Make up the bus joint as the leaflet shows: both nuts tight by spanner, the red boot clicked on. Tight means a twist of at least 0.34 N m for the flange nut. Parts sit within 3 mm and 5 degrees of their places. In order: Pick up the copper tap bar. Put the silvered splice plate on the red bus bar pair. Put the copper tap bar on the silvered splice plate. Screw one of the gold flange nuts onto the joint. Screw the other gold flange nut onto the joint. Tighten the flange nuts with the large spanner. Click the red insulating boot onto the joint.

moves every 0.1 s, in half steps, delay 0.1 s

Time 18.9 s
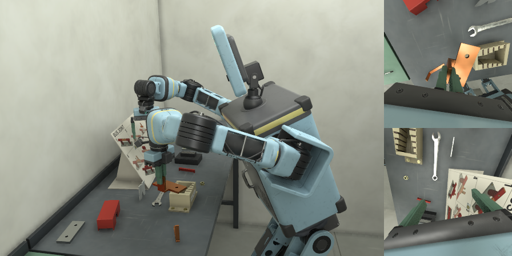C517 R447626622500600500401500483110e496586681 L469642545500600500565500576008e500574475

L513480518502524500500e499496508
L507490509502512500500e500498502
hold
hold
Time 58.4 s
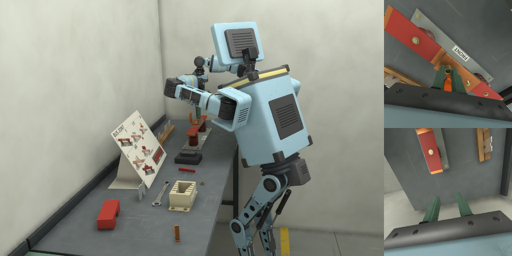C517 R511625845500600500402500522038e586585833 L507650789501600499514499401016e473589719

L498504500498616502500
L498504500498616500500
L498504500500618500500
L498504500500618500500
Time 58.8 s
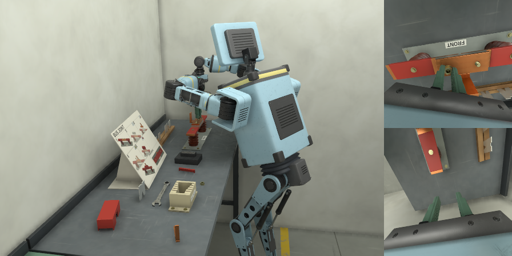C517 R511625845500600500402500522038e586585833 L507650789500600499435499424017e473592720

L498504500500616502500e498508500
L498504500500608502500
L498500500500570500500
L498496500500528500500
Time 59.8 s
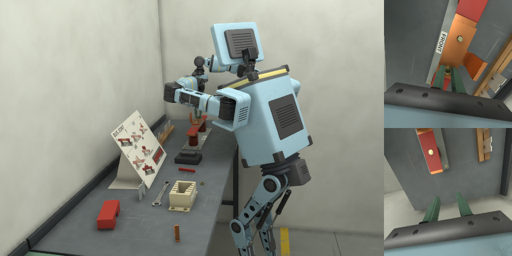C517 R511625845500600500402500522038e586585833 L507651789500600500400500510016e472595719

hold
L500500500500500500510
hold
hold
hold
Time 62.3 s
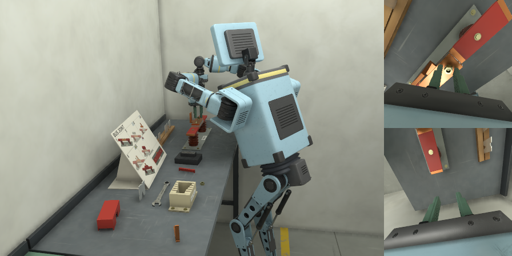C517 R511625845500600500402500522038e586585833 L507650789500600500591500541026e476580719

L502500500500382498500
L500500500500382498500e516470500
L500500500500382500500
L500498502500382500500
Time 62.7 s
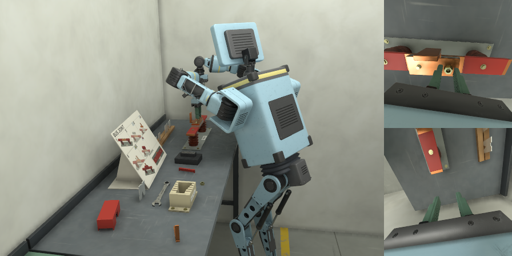C517 R511625845500600500402500522038e586585833 L507651788500600500527500596026e479574719

L502500500500396498500
L500500500500440500500
L500500500500480500500
hold
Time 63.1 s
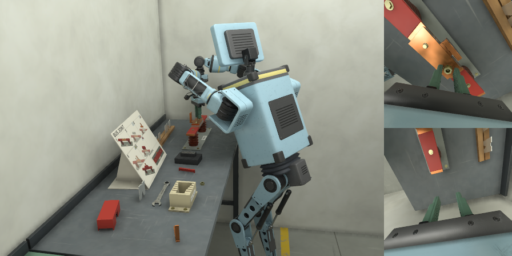C517 R511625845500600500402500522038e586585833 L507650789500600500459500591026e482569720

hold
L500500500500502500488
hold
hold
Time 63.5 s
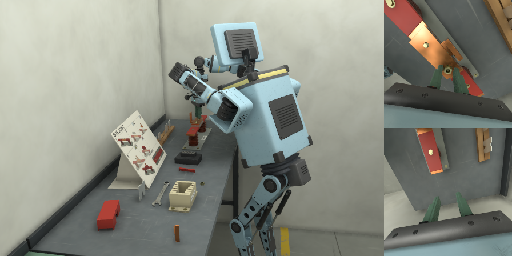C517 R511625845500600500402500522038e586585833 L507650789500600500458500591018e482569720

hold
L500500500500514500500
L500502500500558500500
L500502500500598500500
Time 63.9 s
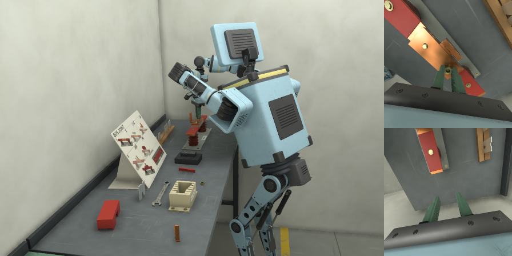C517 R511625845500600500402500522038e586585833 L507650789500600500467500594017e482569720

L500502500500614500500
L500502500500618502500
L500502500500620502500e488522500
L498502500500618500500
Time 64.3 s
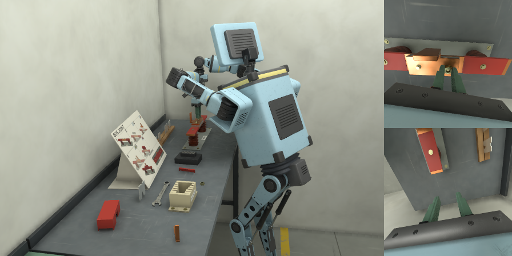C517 R511625845500600500402500522038e586585833 L507650789500600500548500588017e478576719

L498502500500618500500
L498502500500618500500
L498502498500618502500
L498502498500618502500e492516497
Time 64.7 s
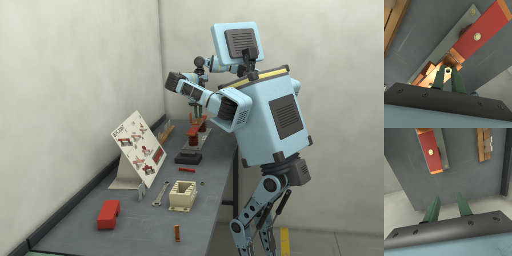C517 R511625845500600500402500522038e586585833 L507650789500600500598500520017e476581719

L498502498500618500500
L498502498500618500500
L498502498500618502500
L498502498500618502500
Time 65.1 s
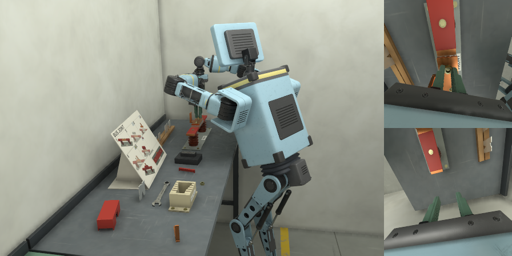C517 R511625845500600500402500522038e586585833 L507650789500600500578500438017e474585719

L498502498498620502500e496516501
L498502498498620500500
L498502498500618500500
L498502498500618500500e496512499
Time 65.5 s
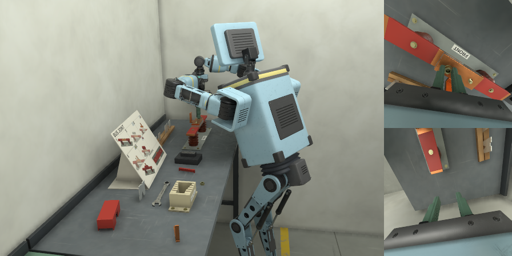C517 R511625845500600500402500522038e586585833 L507650789500600500502500400017e473589719

L498502498500618502500
L498502498500618502500
L498502498498618502500
L498502500498618502500
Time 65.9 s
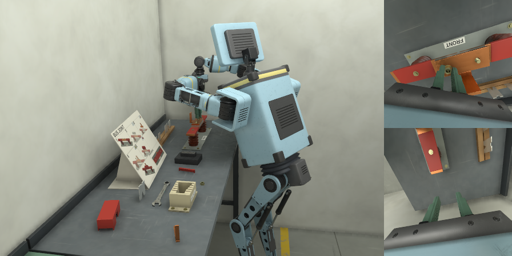C517 R511625845500600500402500522038e586585833 L507650789500600500425501434017e472592719

L498502500500618500500e498510500
L498502500500604500500
L498502498500560502500
hold
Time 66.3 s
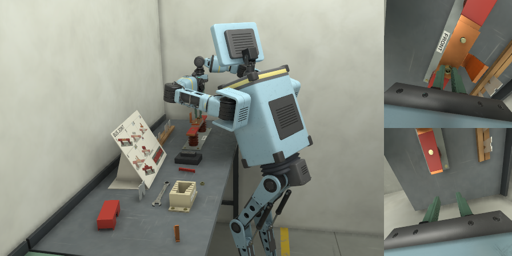C517 R511625845500600500402500522038e586585833 L507650789501600500400501506017e472595719

hold
L498502500498500500509
hold
hold
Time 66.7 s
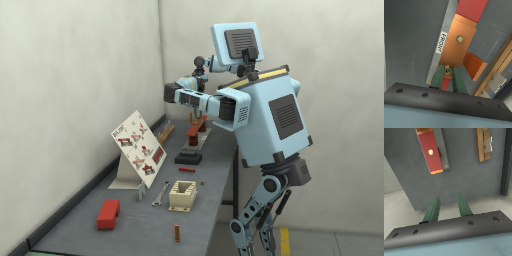C517 R511625845500600500402500522038e586585833 L507651789500600499400500510026e472595719

hold
L500498500502498500500
L500500500500464500500
L500500500500418500500
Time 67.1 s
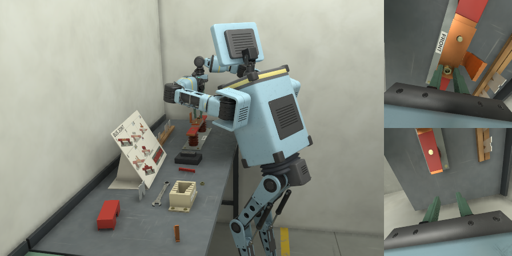C517 R511625845500600500402500522038e586585833 L507651789500600500400500506026e472595719

L500500500500390500500e504482501
L500500500500382500500
L500500500500382500500
L500500500500382500500
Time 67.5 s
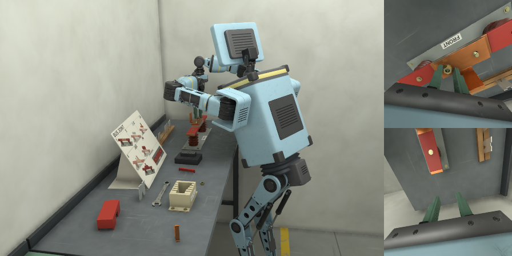C517 R511625845500600500402500522038e586585833 L507651789500600500426500433026e472593719

L500500500500382500500e504484499
L502500500500382500500
L500500500502382500500
L500500500502382498500e501484496
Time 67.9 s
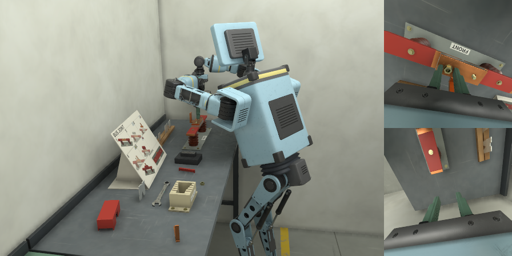C517 R511625845500600500402500522038e586585833 L507651789500600499503500400026e473590719

L500500500500380498500
L500500500500380500500
L502498500500382500500
L500498500500382500500e508478501
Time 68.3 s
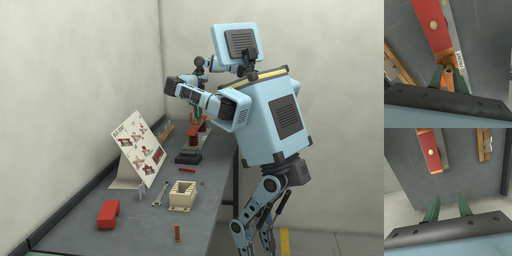C517 R511625845500600500402500522038e586585833 L507651789500600500579500438026e474586719

L500500500500382500500
L500500500500382500500
L500502500500382498500e508478501
L500498502500382500500
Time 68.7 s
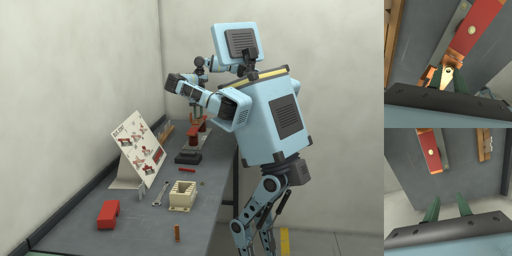C517 R511625845500600500402500522038e586585833 L507651789500600499598500521026e475582719

L500500500500382500500
L500502498500382500500
L500500500500382500500e514474502
L500498500500382500500
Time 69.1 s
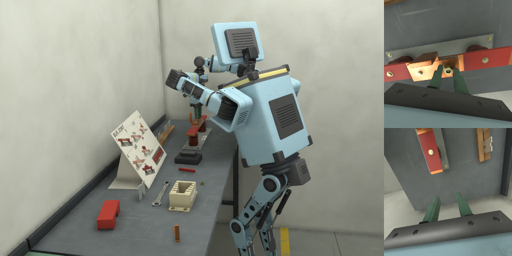C517 R511625845500600500402500522038e586585833 L507651789500600500547500588026e477578719

L500498500500382500500
L500498500500384500500e520466499
L500502500500416498500
L500500500500462500500
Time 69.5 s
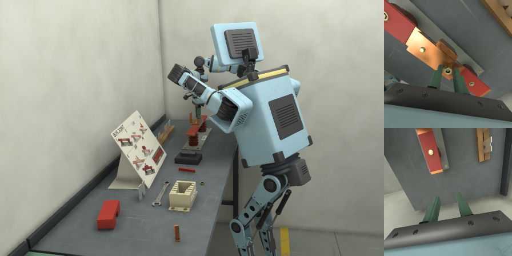C517 R511625845500600500402500522038e586585833 L507651789500600500466500594026e481571720

hold
hold
L500500500500502500489
hold
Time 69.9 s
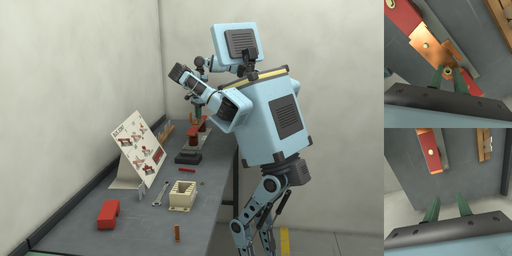C517 R511625845500600500402500522038e586585833 L507651789500600500458500591026e482570720

hold
hold
hold
L500500500500534500500
L500500500500582500500
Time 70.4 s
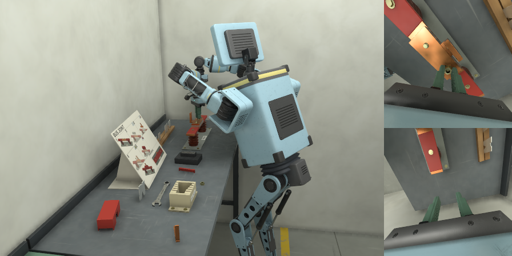C517 R511625845500600500402500522038e586585833 L507651789500600500461500592017e482570720

L500502500500610500500
L500502500500618500500
L500502500500618500500
L500502500500618500500e488522498
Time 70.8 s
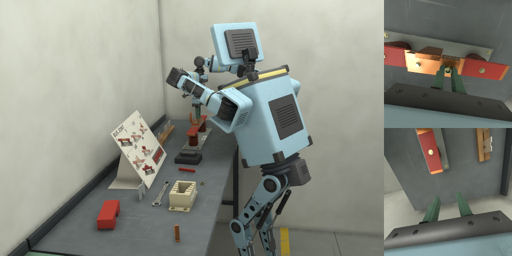C517 R511625845500600500402500522038e586585833 L507651789500600500538500592017e478575719

L500502498500618500500
L500502498500618500500
L500502498500618500500
L500502498500618500500
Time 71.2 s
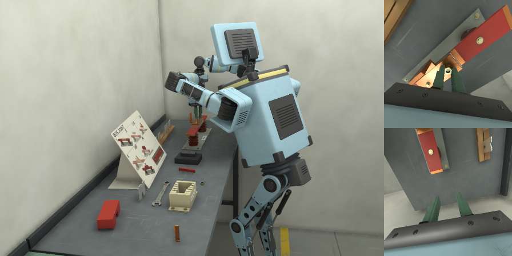C517 R511625845500600500402500522038e586585833 L507651789500600500595500530017e476581719

L498502498500618502500e492518497
L498502498500618502500
L498502498500620502500
L498502498498618500500
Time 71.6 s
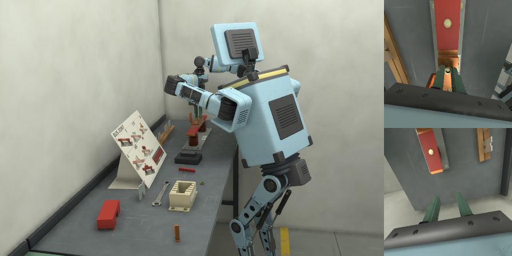C517 R511625845500600500402500522038e586585833 L507651789500600500584500446017e474585719

L498502498498618500500e496516501
L496502499500618502500
L496502499500618502500
L496502499500618500500
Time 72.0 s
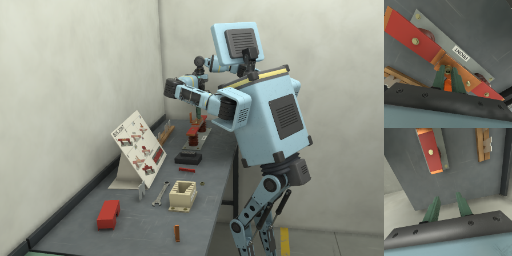C517 R511625845500600500402500522038e586585833 L508651789500600500513500401017e473589719

L496502499500618500500e498510502
L496502499500618502500
L496502501500618502500
L496502501500618502500
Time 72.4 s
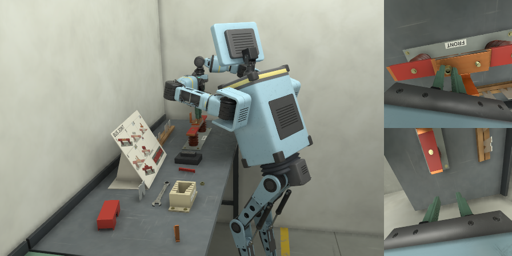C517 R511625845500600500402500522038e586585833 L508651789500600500433500426017e472592719

L496502501500620502500
L496502501500618502500
L496502501500584502500e500502502
L498502500500536502500
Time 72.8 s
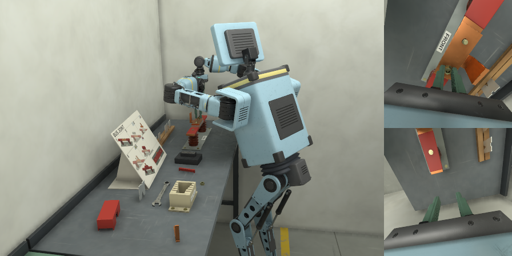C517 R511625845500600500402500522038e586585833 L507651788501600500400501502017e471596719

hold
hold
L498502500500498500509
hold
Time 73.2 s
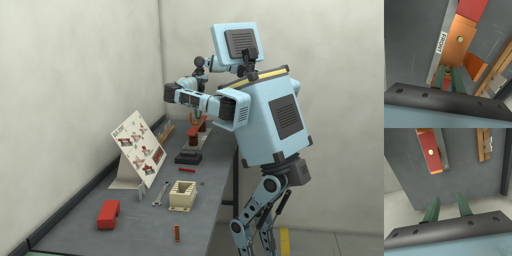C517 R511625845500600500402500522038e586585833 L507651788500600500400500510017e471595719

hold
L500500500500466500500
L500498500500418500500
L500498500500390500500
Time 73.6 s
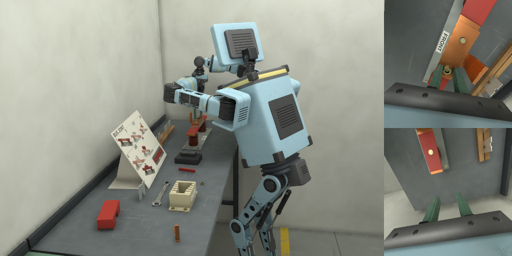C517 R511625845500600500402500522038e586585833 L507651789500600500400500492026e471595719

L500500500500382500500e504484501
L500502500500382500500
L500500502500382500500
L500500500500382498500e504484501
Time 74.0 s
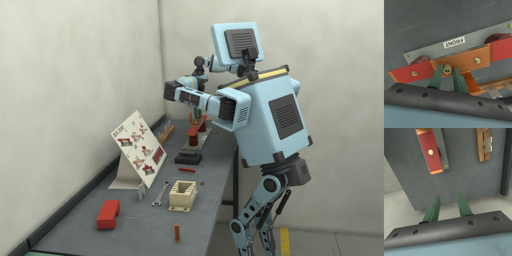C517 R511625845500600500402500522038e586585833 L507651789500600500441500419026e472592719

L500498500500380498500
L500500500500380500500
L502500500500382500500
L502500500500382500500e506482501
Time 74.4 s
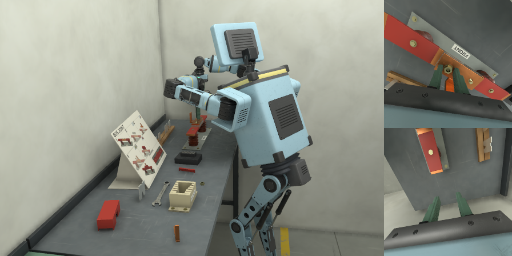C517 R511625845500600500402500522038e586585833 L507651789500600499525499403026e473589719

L500500500500382500500
L500498500502382500500
L500502500500382500500e506480499
L500500500500382500500
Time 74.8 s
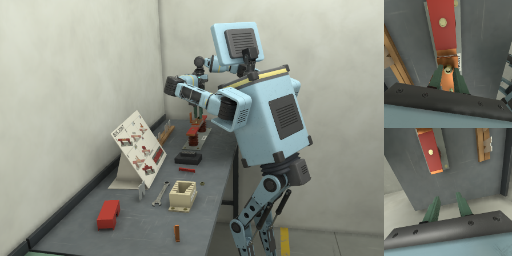C517 R511625845500600500402500522038e586585833 L507651788500600500590500456026e474586719

L500500502500382500500
L500498500500382500500
L500500500500382498500e510476499
L500500500500380500500
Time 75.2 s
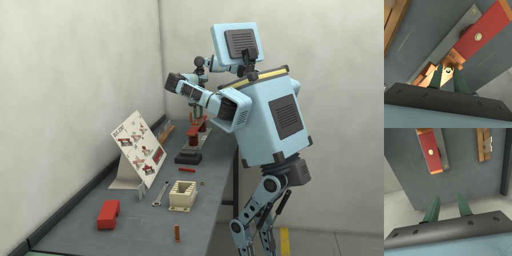C517 R511625845500600500402500522038e586585833 L507651789500600499591500541026e475582719

L500498500500380500500
L502500500500382500500
L500500500500382500500e517472504
L500500500500382500500
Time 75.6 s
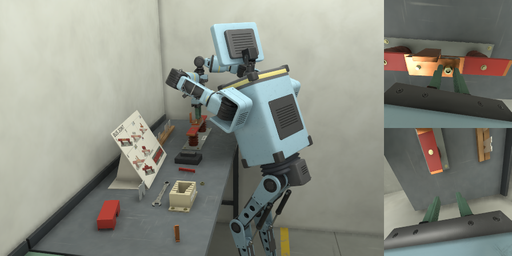C517 R511625845500600500402500522038e586585833 L507651789500600500527500596026e478577719

L500498500500384500500
L500500500500416500500
L500500500500462500500
hold
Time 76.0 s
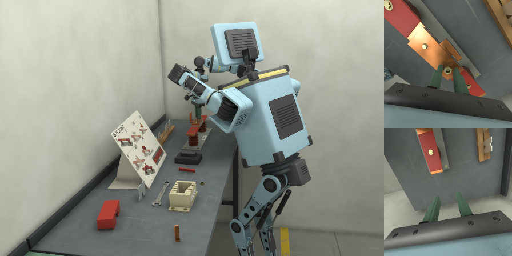C517 R511625845500600500402500522038e586585833 L507651789500600500459500591026e481571720

L500500500
L500500500500502500489
hold
L500500500500502500500
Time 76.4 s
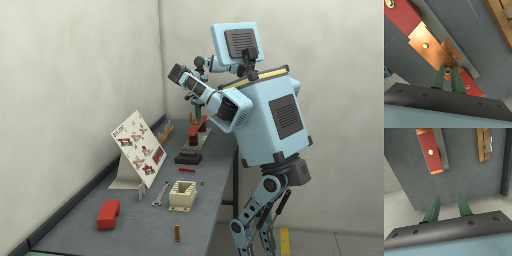C517 R511625845500600500402500522038e586585833 L507651789500600500458500591017e481571720

L500500500500534500500
L500500500500582500500
L500500500500610500500
L500500500500616500500e486524498
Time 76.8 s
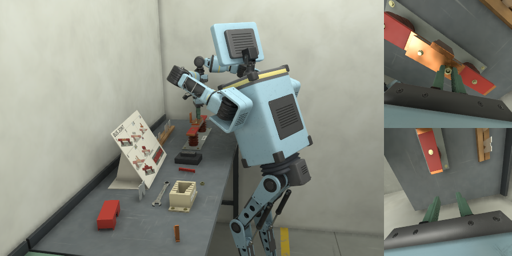C517 R511625845500600500402500522038e586585833 L507651789500600500496500600017e480573720

L500500500500618500500
L500500500500620500500
L500500498500620500500
L500500498500618500500
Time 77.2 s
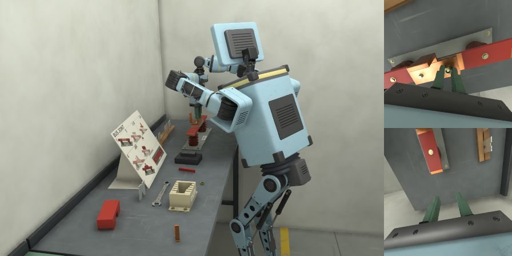C517 R511625845500600500402500522038e586585833 L507651789500600500574500567017e477579719

L500500498500618500500e492518499
L500500498500618500500
L498500498500618500500
L498500498500618500500
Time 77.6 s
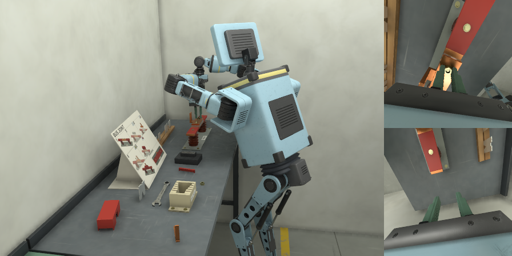C517 R511625845500600500402500522038e586585833 L507651789500600500599500487017e475584719

L498500498500618502500e493514497
L498500498500618502500
L498500498500618500500
L498500498500618500500
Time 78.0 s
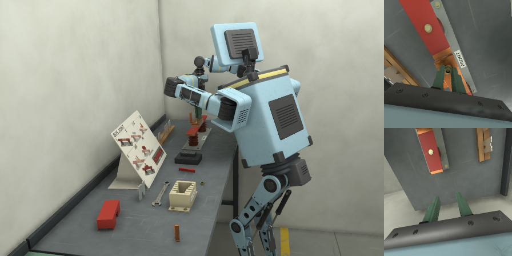C517 R511625845500600500402500522038e586585833 L507651789500600500554500416017e473588719

L496500499500618502500e498512502
L496500499500618502500
L496502499500618502500
L496502499500620502500
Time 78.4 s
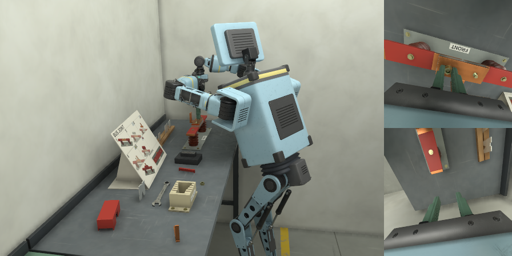C517 R511625845500600500402500522038e586585833 L508651789500600500470500404017e472591719

L496502501500620502500e498508500
L496502501500618502500
L496502501500618502500
L496502501498616502500
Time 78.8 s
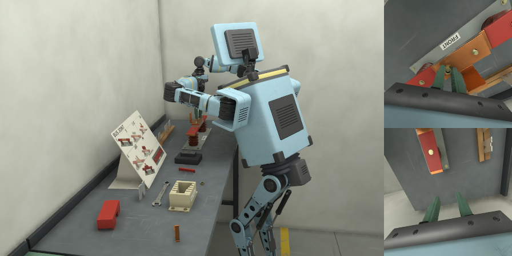C517 R511625845500600500402500522038e586585833 L507651789500600500408500462017e472594719

L498502500500584502500
L498500500500538500500
L498500500500508500500
hold
